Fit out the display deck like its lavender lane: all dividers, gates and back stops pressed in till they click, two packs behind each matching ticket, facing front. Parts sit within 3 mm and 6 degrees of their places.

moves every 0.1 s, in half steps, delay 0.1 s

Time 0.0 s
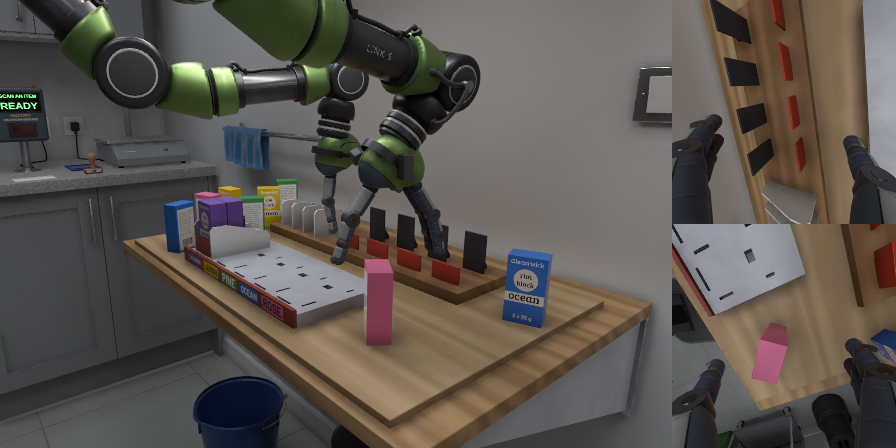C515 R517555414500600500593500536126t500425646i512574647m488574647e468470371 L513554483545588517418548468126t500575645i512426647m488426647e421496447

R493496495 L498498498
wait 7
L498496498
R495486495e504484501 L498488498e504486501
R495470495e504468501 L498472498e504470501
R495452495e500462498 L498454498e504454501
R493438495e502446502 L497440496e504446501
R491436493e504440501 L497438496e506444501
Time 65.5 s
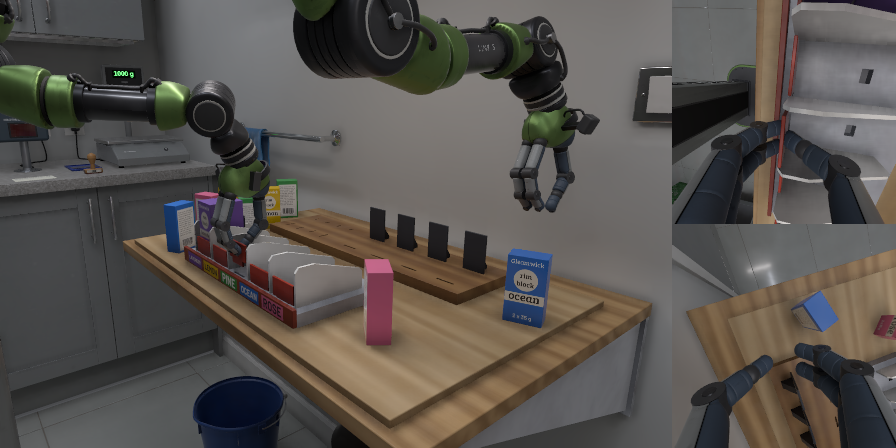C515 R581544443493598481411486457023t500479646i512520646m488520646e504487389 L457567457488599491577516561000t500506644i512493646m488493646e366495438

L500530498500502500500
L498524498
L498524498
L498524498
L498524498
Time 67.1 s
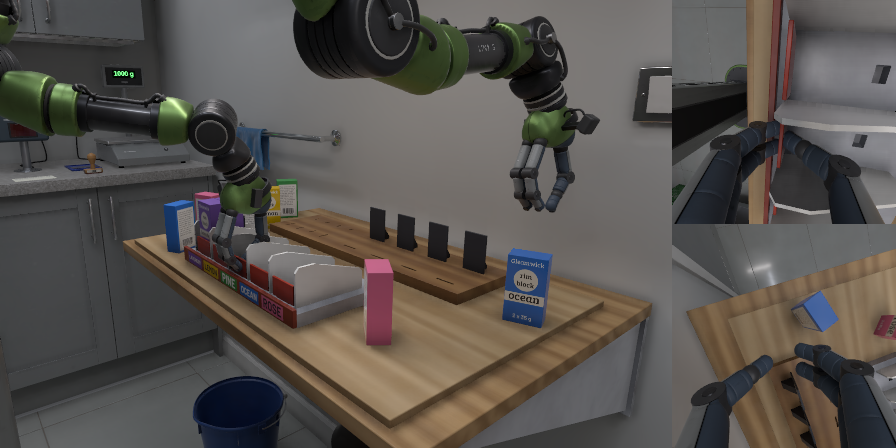C515 R581544443493598481411486457023t500479646i512520646m488520646e504487389 L457574457487599491578516561000t500506644i512492646m488492646e368496438

L498496498t500501500i500499500m500499500
L498490498t500502500i500498500m500498500
L500472498t500502500i500497500m500497500
L500450500t500503499i500496499m500496499
L500436500500498502500t500511500i500491500m500491500
L505434505501498506500t500510501
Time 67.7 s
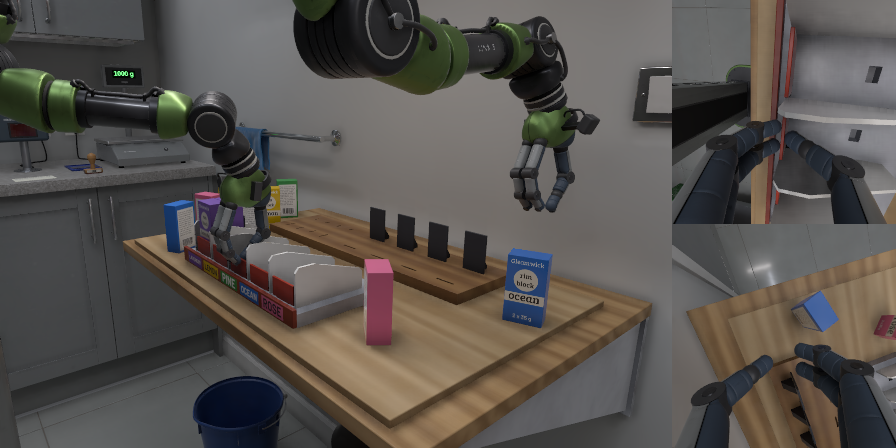C515 R581544443493598481411486457023t500479646i512520646m488520646e504487389 L457569457487599491578516561004t500510644i512488646m488488646e367495438

L525442521501498506500t500508501
L550454542503498504500m500497500
L577468563504496503500t500502501
L597480580508496503500
L609484591508498501500
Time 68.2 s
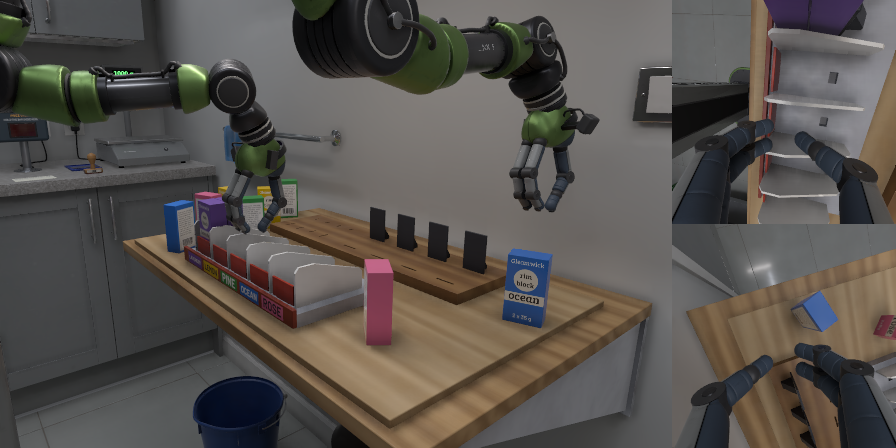C515 R581544443494598481411486457023t500479646i512520646m488520646e504486389 L465557463484598492576517562023t500521645i512480647m488480647e376498438

L611486594508500499500
L609486595508500499500
L609488595508500501500
L609488595508500501500
L611486594506500501500
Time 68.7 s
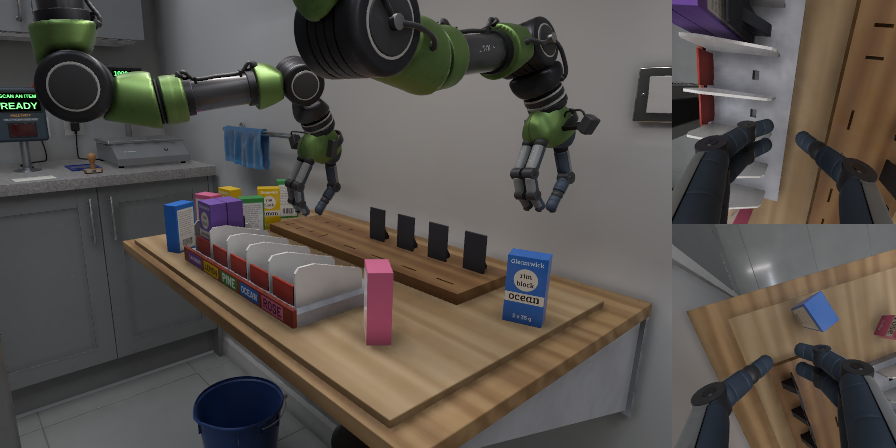C515 R581544443494598481411486457023t500479646i512520646m488520646e504487389 L490555485483599497575515564024t500521646i512480647m488480647e405500445

L609486595506502501500
L607488593
L595494582504502501500
L580500570504502501500
L555512547
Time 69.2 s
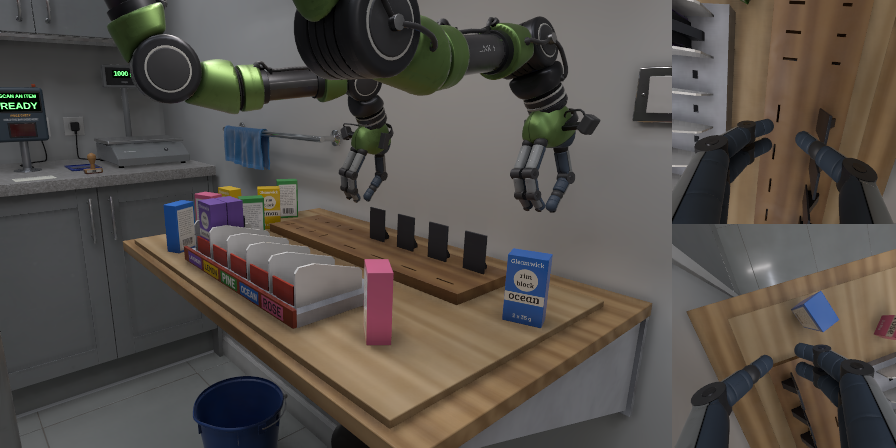C515 R581544443493598481411486457023t500479646i512520646m488520646e504487389 L515553506481598500576514564024t500521646i512480647m488480647e433493459

L532520528502502500500
L514518512
hold
hold
hold
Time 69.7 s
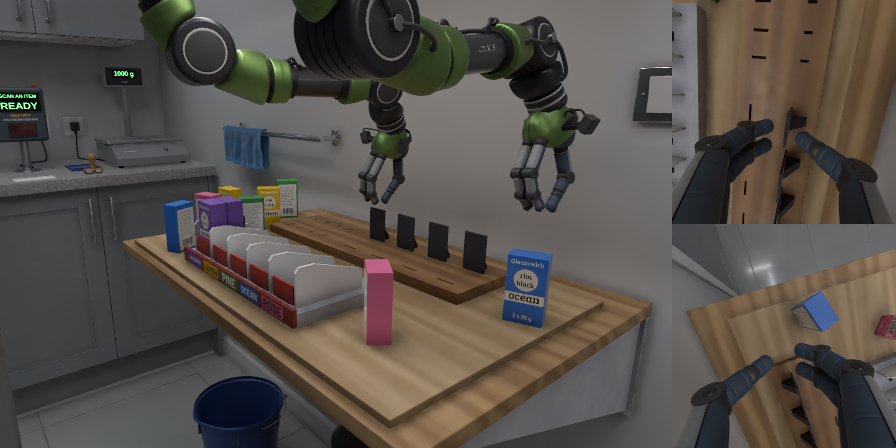C515 R581544443494598481411486457023t500479646i512520646m488520646e504487388 L523556513480598502576514563024t500521646i512480647m488480647e443487464

hold
R482504518500496498500 L498520498t500495500i500504500m500504500
R463512539502490498500 L498540498i500505500m500505500
R438522565502484500500 L496544499t500494500i500505500m500505500
R422528579502478500500 L498534500t500494500i500505500m500505500
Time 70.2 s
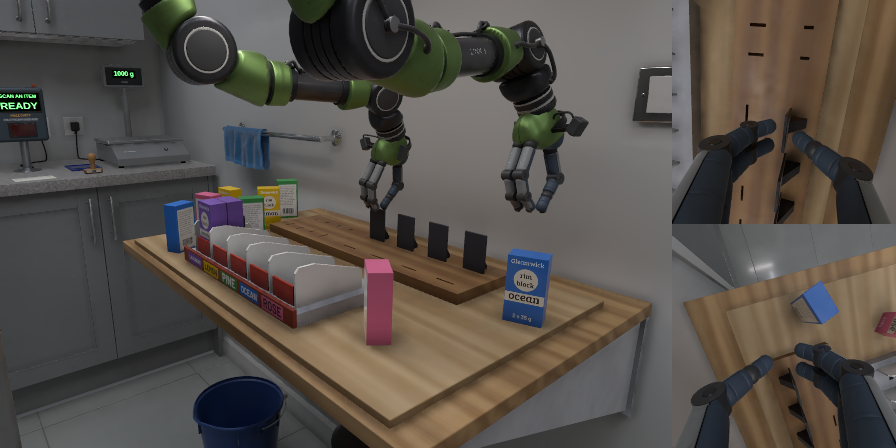C515 R578545447495598481413487453023t500479646i512520646m488520646e502487389 L523561513480598502576514563016t500517646i512484647m488483647e443486464

R420534583500478500500 L498518500t500494500i500505500m500505500
R429536574500480500500 Lt500494500i500505500m500505500
R450538551500486500500 Lt500494500i500505500m500505500
R469536528500490500500 Lt500494500i500506500m500505500
R487526510 Lt500499500i500503500m500505500
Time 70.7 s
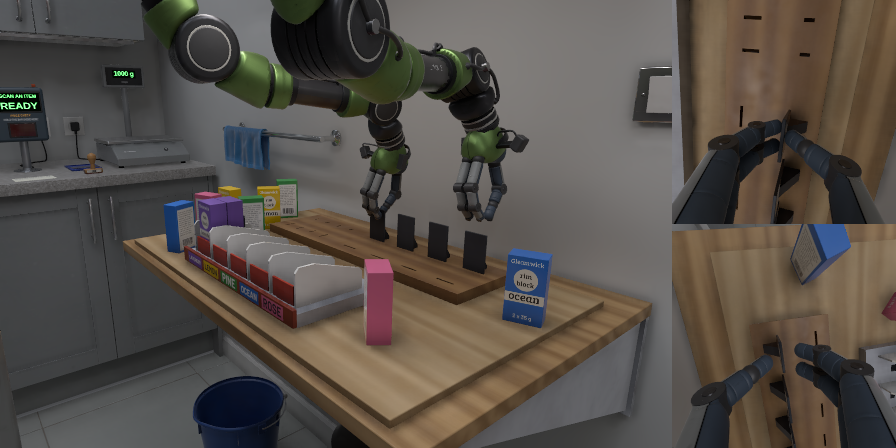C515 R563554463498598480420486441023t500479646i512520646m488520646e497487395 L523564514481598502576514563002t500509646i512490647m488490647e444486465

L497494496t500485491i500512494m500512494
L497474496t500471480i500523487m500523487
L493452495502500500500t500462469i500531479m500530480
L473440477t500464471i500531480
L445442453t500465473m500530481
